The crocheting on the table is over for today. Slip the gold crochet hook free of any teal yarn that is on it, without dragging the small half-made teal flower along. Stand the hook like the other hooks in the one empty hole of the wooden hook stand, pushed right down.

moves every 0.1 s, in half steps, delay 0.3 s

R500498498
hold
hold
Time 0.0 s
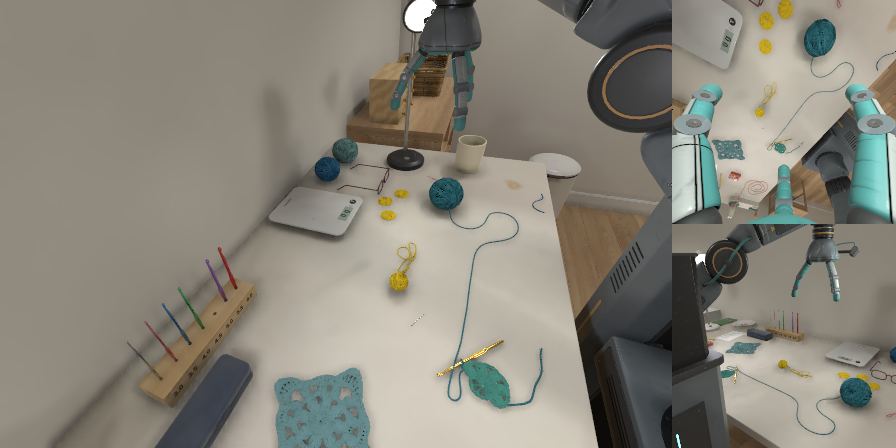C539 R545551393500600500592500461142t500418647i571541647m429541647e584527336

hold
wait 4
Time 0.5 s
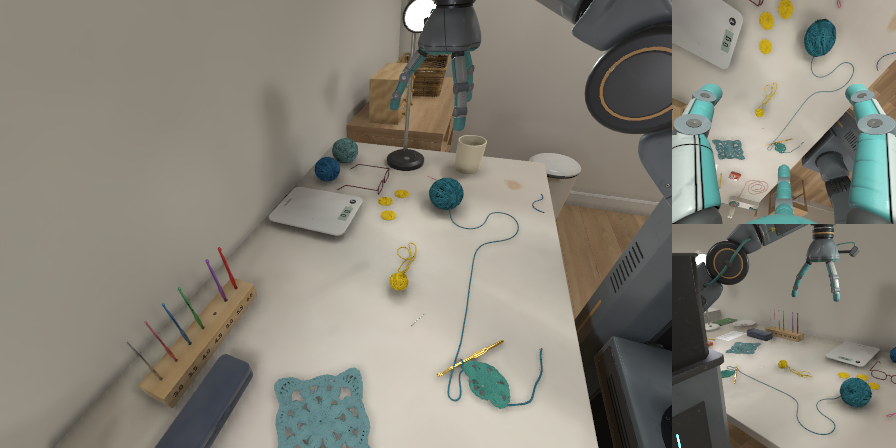C539 R545551393500600500592500461142t500418647i571541647m429541647e584528337

hold
R501498496t500501500i499500500m501500500
R501500492500494498500t500512500i490494500m510494500
R500504484497488496500
R498510472495476493500t500511499i491495499m509495499
R498516462493466491500t500507499i491495499m509495499
R497522452492454489500t500506500i490495500m510495500
R496526444490448489500t500505500i490494500m510494500
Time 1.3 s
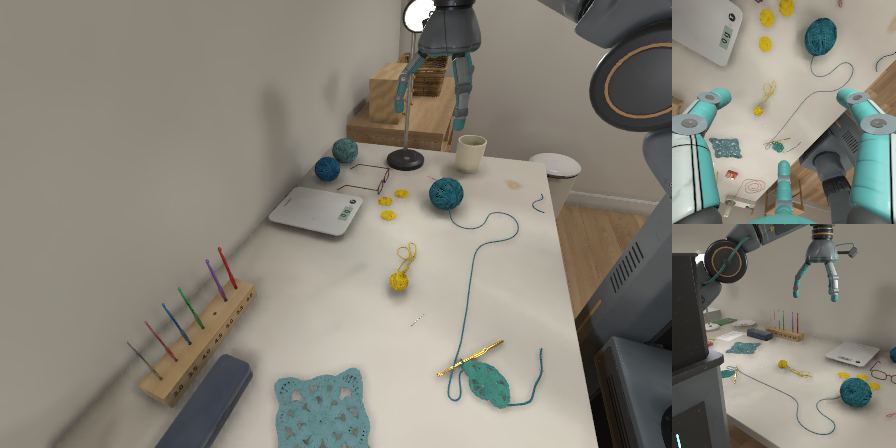C539 R545552392501600499593499464126t500429647i561535647m439535647e584527336

R497528440490444489500t500506500i489494500m511494500
R497530438491442491500t500507500i490494500m510494500
R497530438491442493500t500508500i490494500m510494500
R497532436491440493500t500508500i490494497m510494497
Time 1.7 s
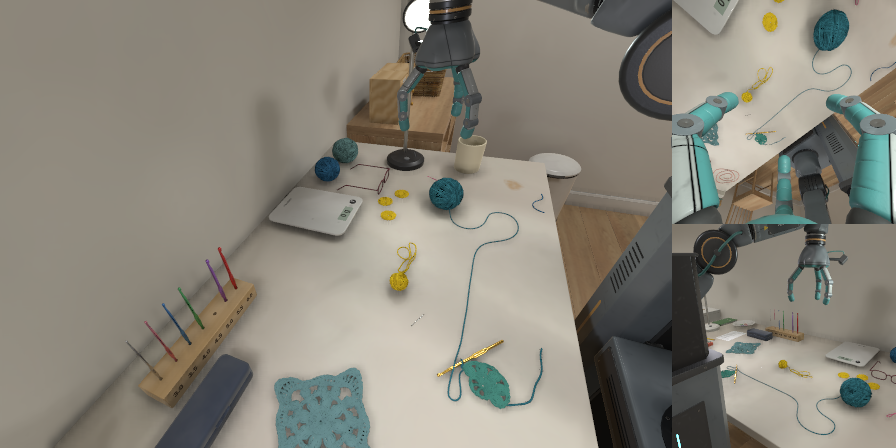C539 R545555384508600496599492489105t500436647i551530647m449530647e585521330

R497532436491440495500t500508500i490494493m510494493
R497532436491440495500t500509500i490494490m510494490
R497534436492442497500t500509500i489494489m511494489
R497534436490442499500t500512494i490494492m510494492
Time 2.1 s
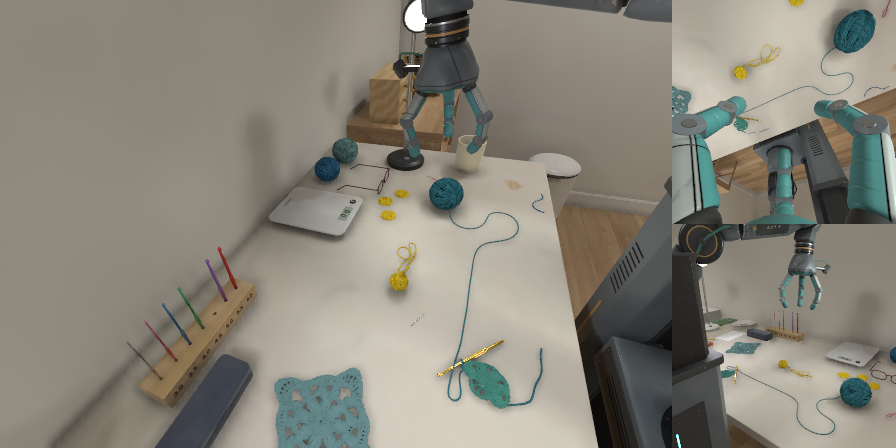C539 R544561374514599494597487522079t500446646i539522645m462522645e587515322

R497536436492442501500t500512490i491494495m509494495
R498536434492440501500t500512488i492495499m508495499
R498538434492440503500t500512491i495497500m505497500
R498540432492442503500t500509495i495498500m505498500
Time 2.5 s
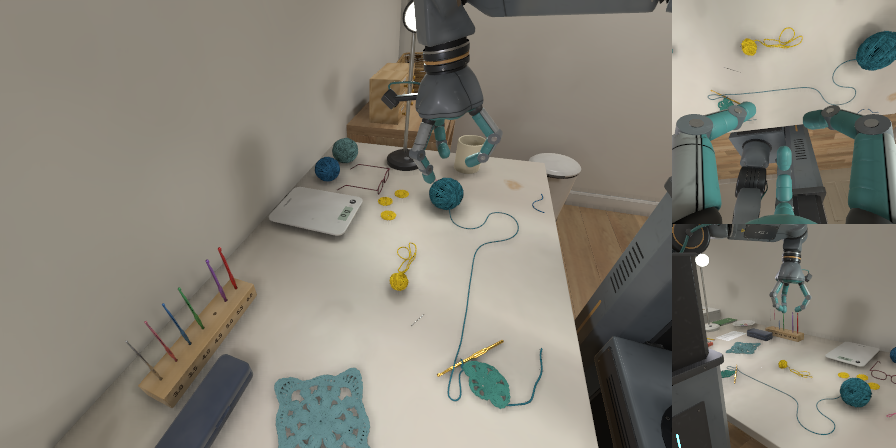C539 R544567364518598495584488553051t500459644i526515634m474515634e589510314

R498542434493442505500t500507498i495497500m505497500
R498544432493442505500t500505500
R498546432493440507500t500505500
R496546432493440509500t500507500
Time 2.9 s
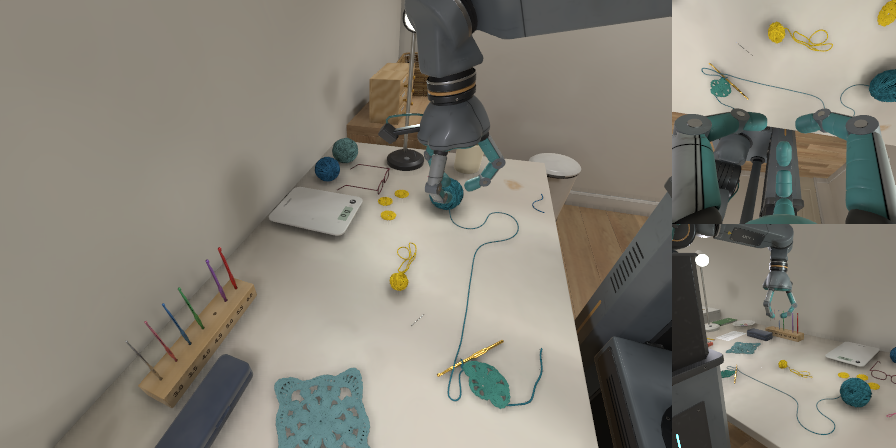C539 R544572355518598496564491576033t500471633i520511633m480511633e592506306

R498550430495442509500t500504498i496498497m504498497
R498554430495442509500t500504500i500500499m500500499
R497558428496442511500t500502498i496498497m504498497
R497562428496442511500t500502501i502501501m498501501
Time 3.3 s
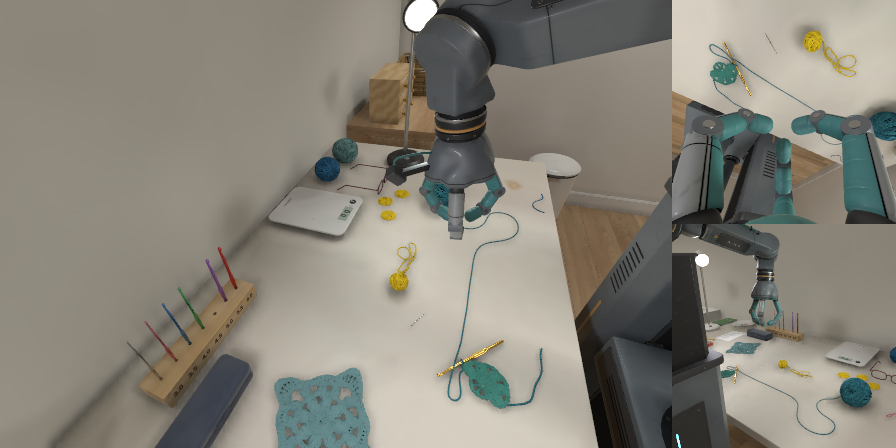C539 R543581343515599499532496595022t500479633i516509633m484509633e596503300

R499568427496442513500
R499578425496442513500t500500501
R497592428496444513500i501501501m499501501
R498602430496448513500
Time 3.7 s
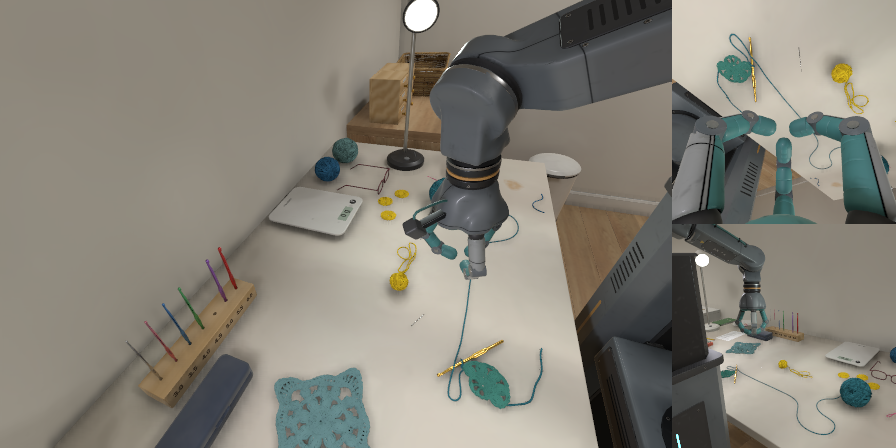C539 R543590333511599500504499600016t500482632i513508631m487508631e599501294

R498604444497458510500
R500594458499470508500
R500574476499482506500
R500554486
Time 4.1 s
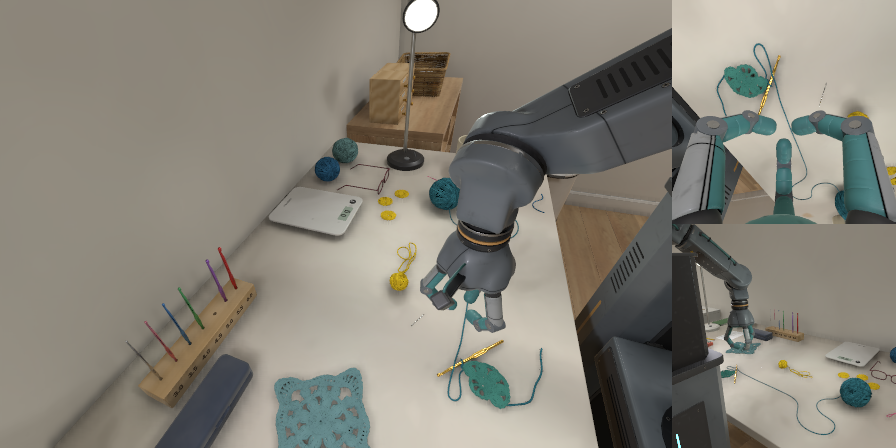C539 R542606320503600501469500595020t500482633i516509632m484509632e600500291

R501532494
hold
hold
hold
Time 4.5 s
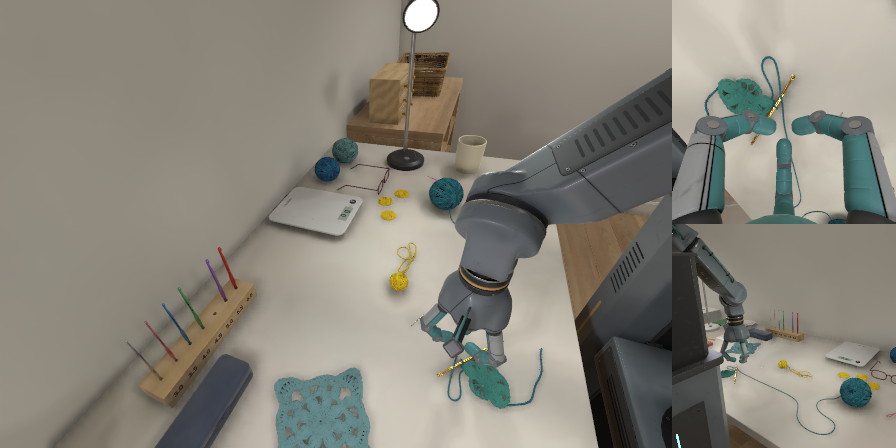C539 R542618316500600500459500591020t500482633i516509633m484509633e595502292

hold
R514502502
R531506504
R553518506
R568530508500502500500
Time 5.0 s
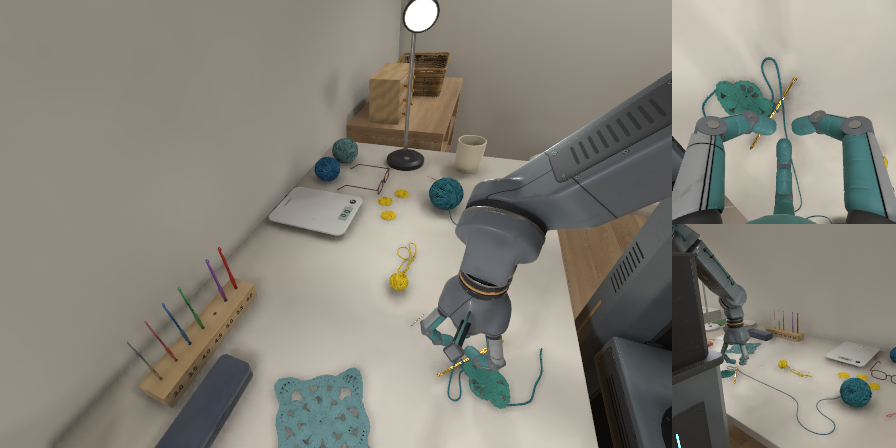C539 R542620316500600500459500591020t500482633i516509633m484509633e594502292

R562544507
R545554505
R527548502
R512534500
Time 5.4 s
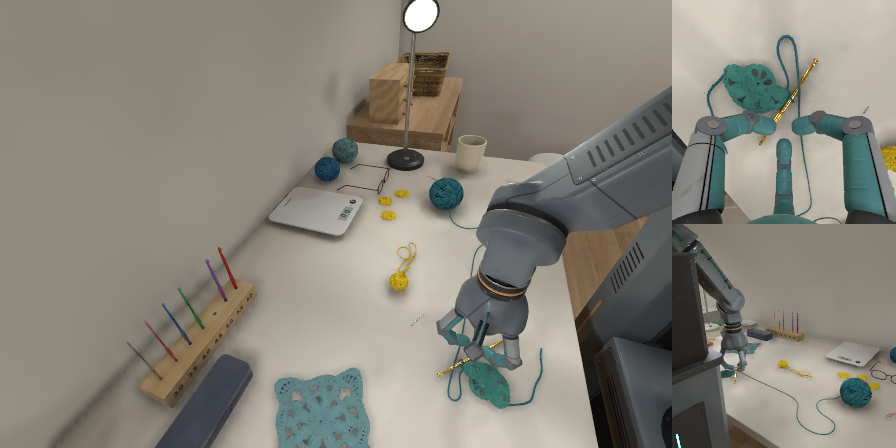C539 R550623317500600500459500591020t500482633i516509633m484509633e596501293

hold
R502510498
hold
Rm499500502
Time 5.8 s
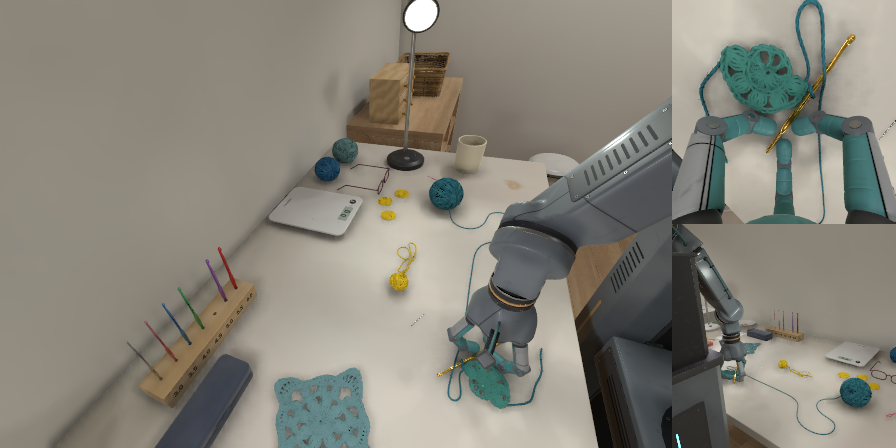C539 R555629318500600500459500591019t500482632i515509632m485509632e594502295

Rt500499502i500500502
hold
Rt500503502i497498502m503498502
Rt500504501i497498501m503498501
Ri497498501
Rt500503501i497498501m503498501
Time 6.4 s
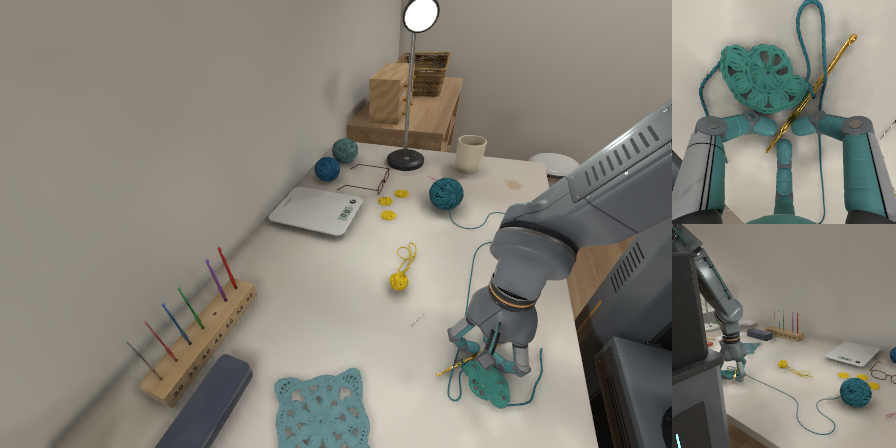C539 R555630318499600500459500591019t500483632i515509632m485509631e594503295

Rt500503501i497498501m503498501
Rt500498501i497498501
Ri497498501m503498501
Ri497498501m503498501
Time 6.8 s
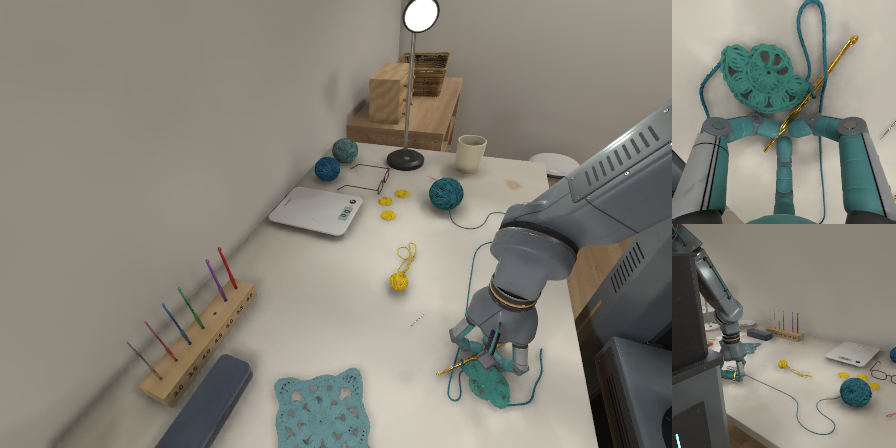C539 R555630318499600500459500591011t500487631i512507631m488507631e594503295

hold
R502508498i502501502m502499502
Rm502499502
Rm503498502
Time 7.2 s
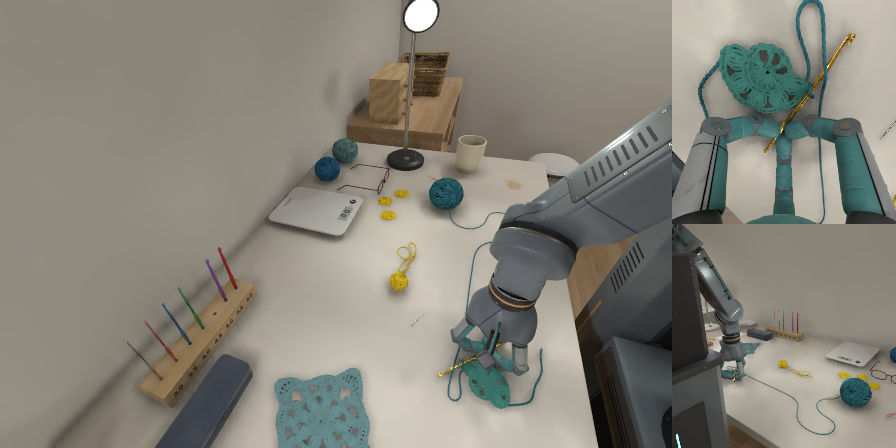C539 R555630318499600500459500591005t500487631i508505631m493504631e594503295

hold
Rt500500501i499500500m500499500
Rt500502499i497498498m502499498
hold
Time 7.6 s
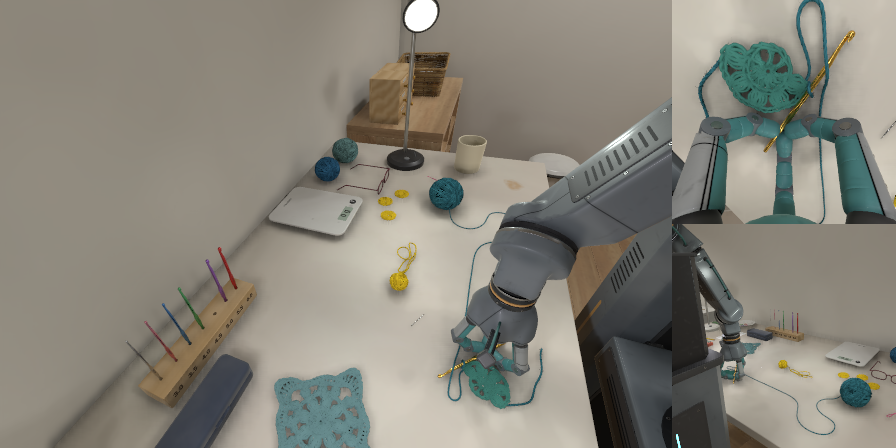C539 R555630318499600500459500591004t500486631i509505631m495503631e594503295

Rt500502500
hold
hold
R500502498495500495500
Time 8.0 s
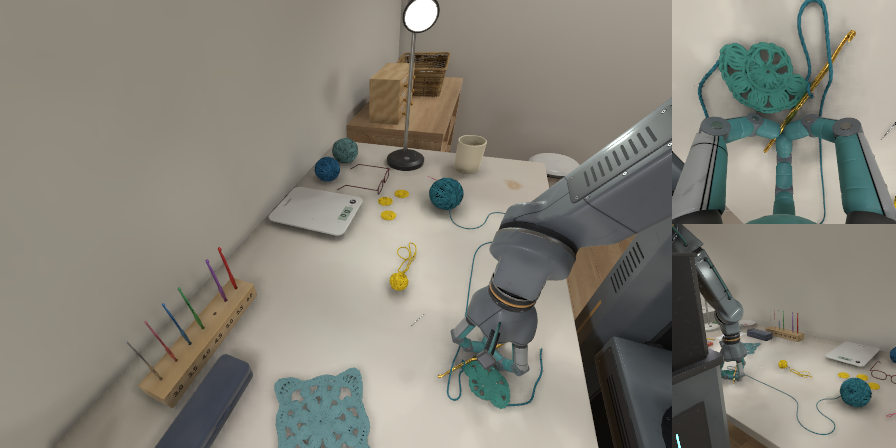C539 R555630318499600500459500591003t500487630i508505630m495503630e594503296

R500496500486500490500
R500494500477500483500
R500492500469502478500
R498490500462502473500i496498499m503498499
R498488500459502472500
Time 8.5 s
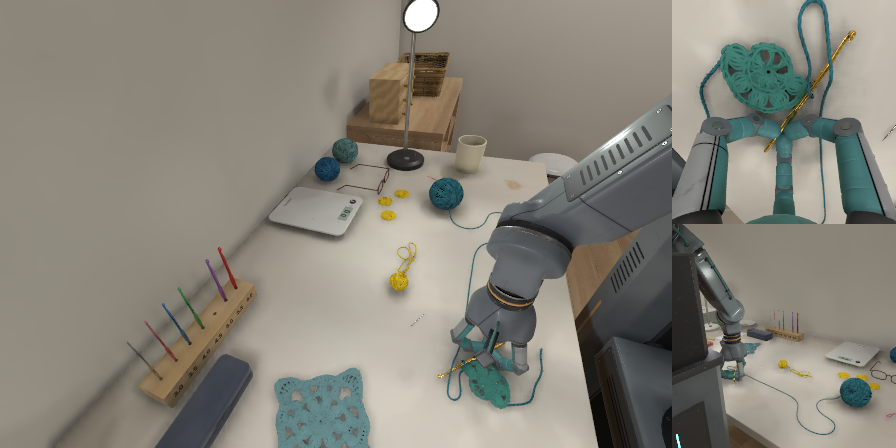C539 R555630318502600498459503591003t500487631i508505630m495503630e594503296

R498488500459502472500
R498488500459502472500t500502499
R498490500459504472500m504498498
R498490500459504472500
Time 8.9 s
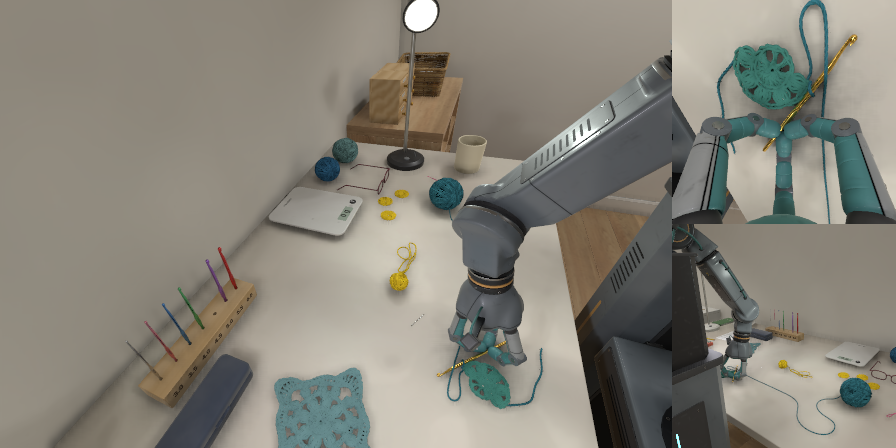C539 R556629318515597479462525589003t500487631i508504631m494503631e588507303

R500490500459506470500
R500490498459506470500t500503499
R500490498461508469500m504498497
R500490498461508469500i496498497
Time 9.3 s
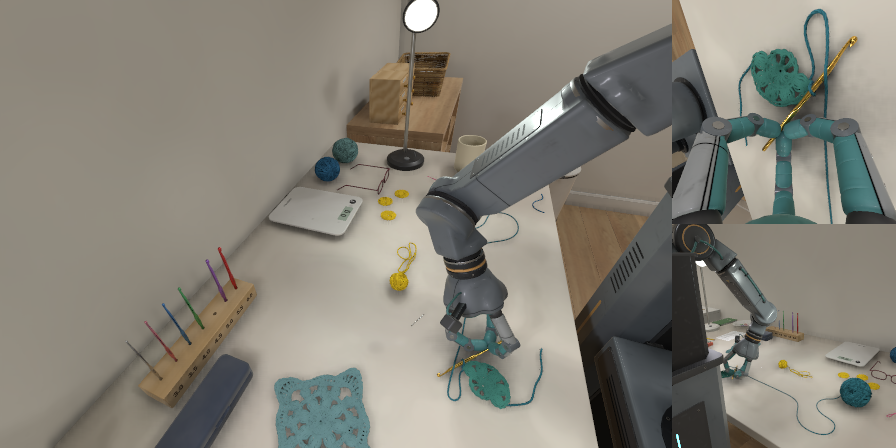C539 R556627317529586458470550581002t500487631i508504632m495503632e580514312

R502490500463510469500
R504490499463510469500
R506486499468510464500
R506482501472512462500
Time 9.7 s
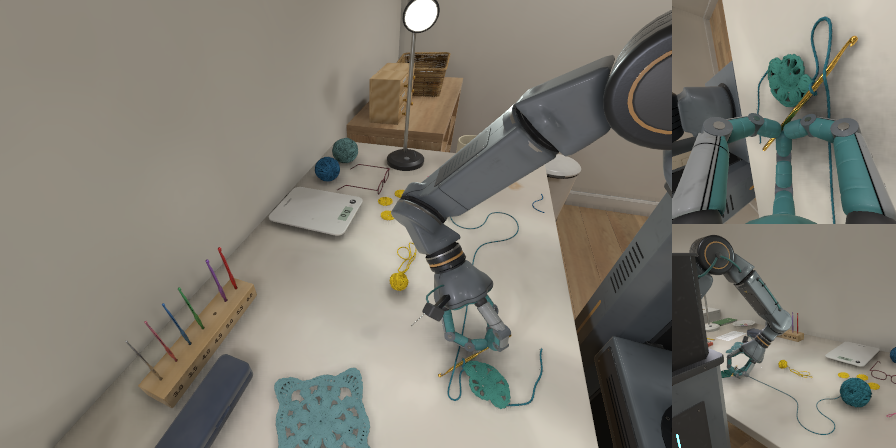C539 R556624317541568439483571568002t500488632i508504632m495503632e572524321

R508478501476512459500
R508478501478514459500
R512482502483510466500
R517488504489508477500
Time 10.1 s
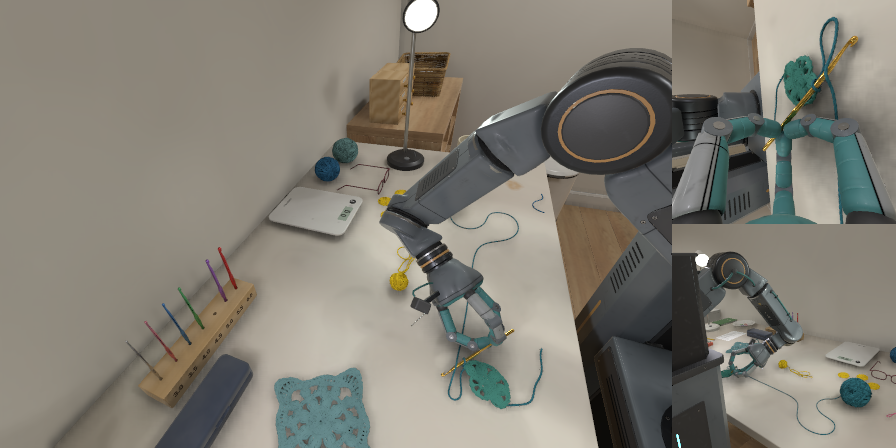C539 R557622317548547426502584555002t500488632i508504632m495503632e567534328

R519492503
R519496503
R512498500500500498500
hold
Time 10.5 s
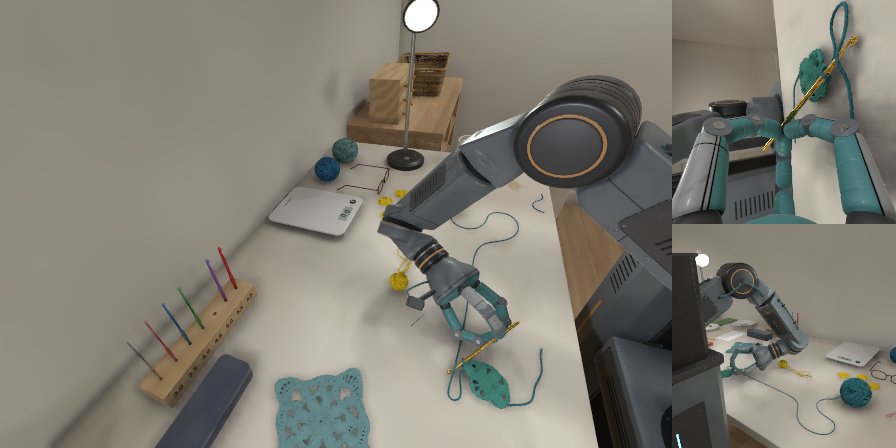C539 R559619317551530419520587546002t500488632i508504632m495503632e565540333

hold
hold
hold
hold
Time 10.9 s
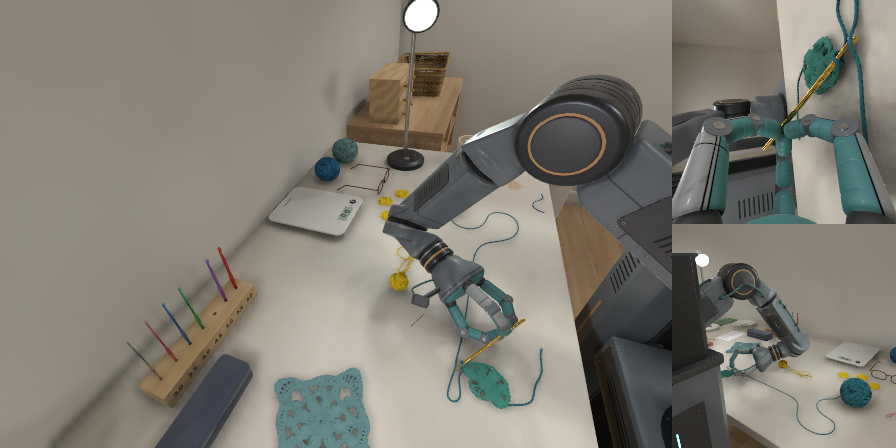C539 R561618318551528418524587544002t500488632i508504632m495503632e566540334

R502498498
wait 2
R504502497503498506500
R506506499506494513500
R510510501510490525500
R512514502511486533500
R517516504514484540500
R516518502514486542500
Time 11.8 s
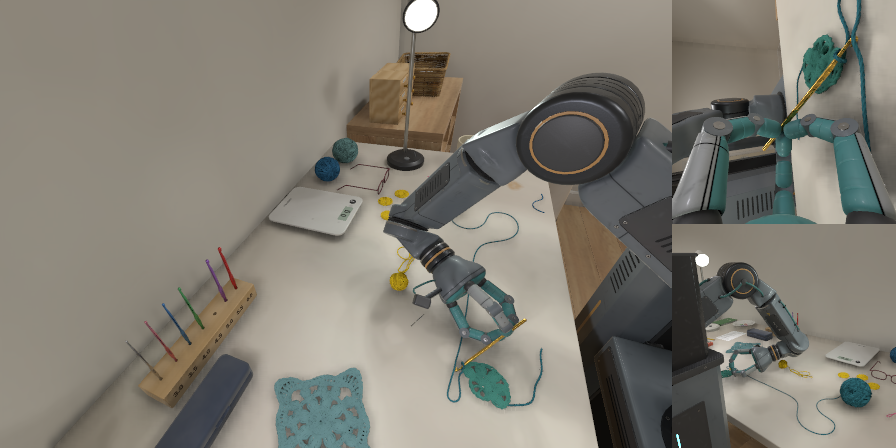C539 R562619318551530419521587545002t500488632i508504632m495503632e566539334

R518514501515488536500
R520510501516492526500
R525506502513496516500
R527502504
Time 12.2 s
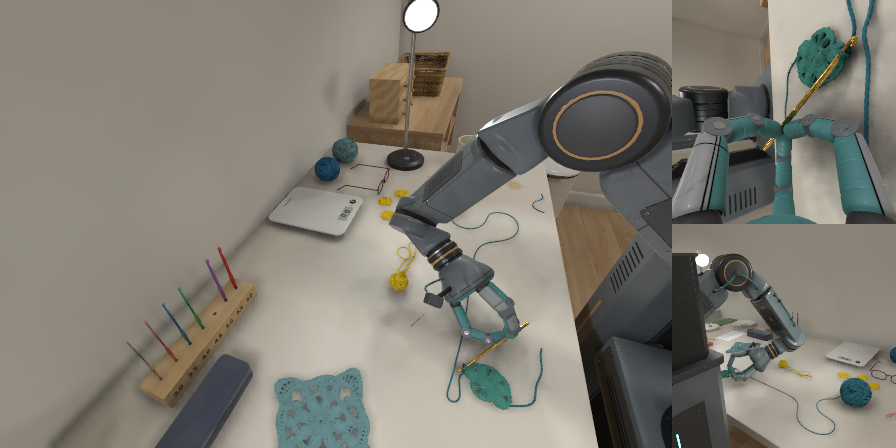C539 R564622318550545425500586551002t500488632i508504632m495503632e570533330

R525500504
R519498505
R512498502
hold
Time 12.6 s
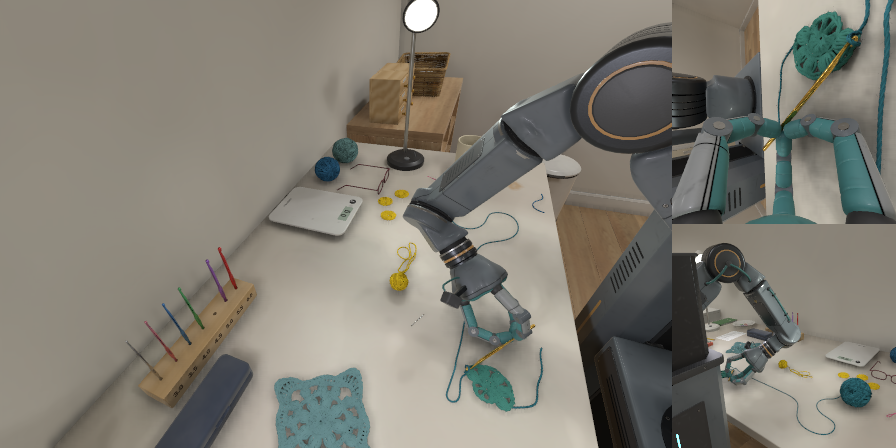C539 R568624319546555430488581557002t500488632i508504632m495503632e574527328

hold
hold
R502498500505498503500
R502500500512496510500
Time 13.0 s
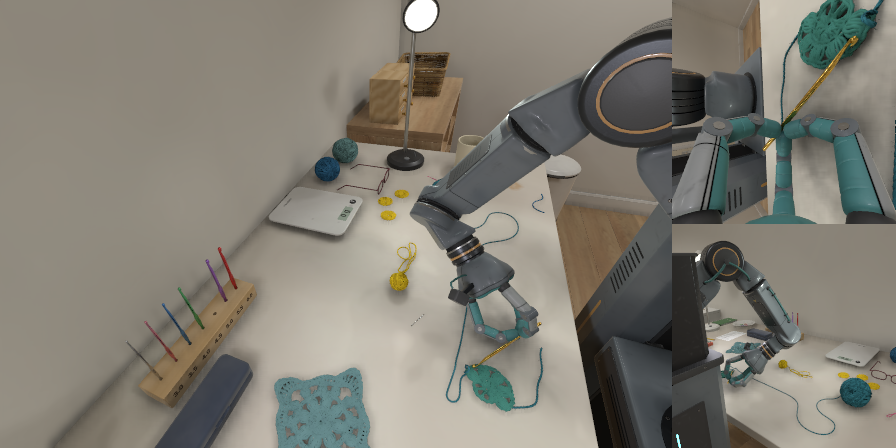C539 R570624320546556431488581557002t500488632i508504632m495503632e576527329

R506502501521494519500
R507504503530494526500
R507504505535494531500
R507504505539494533500
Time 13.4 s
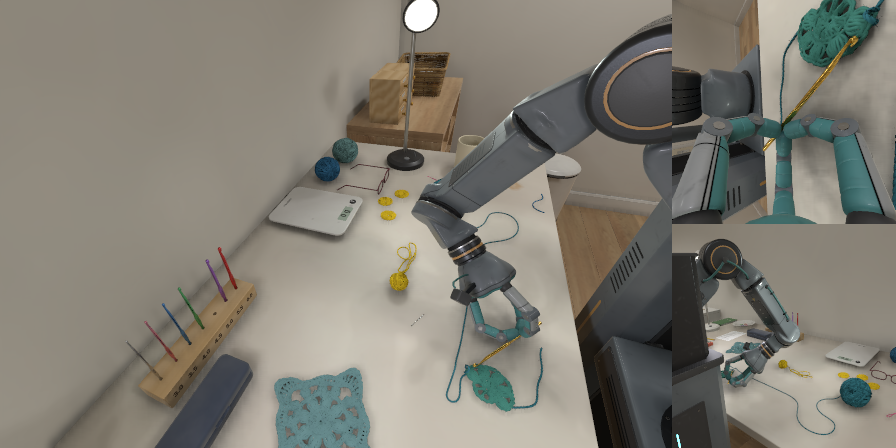C539 R570624320545559433485579560002t500488632i508504632m495503632e576526328

R505504505539494533500
R503504506541494530500
R503504504541496530500
R503506504541496530500
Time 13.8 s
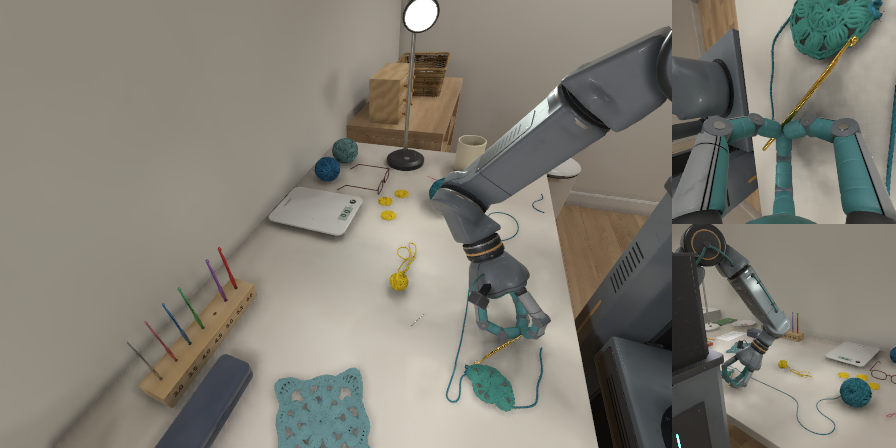C539 R571625322537575445472565571002t500488632i508504632m495503632e583517321

R501506504543496530500
R501506504543496528500
R500506502543498528500
R500506500540498526500
